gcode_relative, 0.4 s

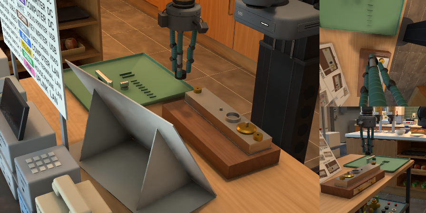R 521 150 977, 0 -1 -100, -67 -74 1, 33. Camera 1228 1229 1567, -44 -75 -49, -86 50 1

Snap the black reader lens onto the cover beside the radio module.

G91 G1 X-19.8 Y95.0 Z0.0 A0.1 B-0.2 C0.0 S24.4
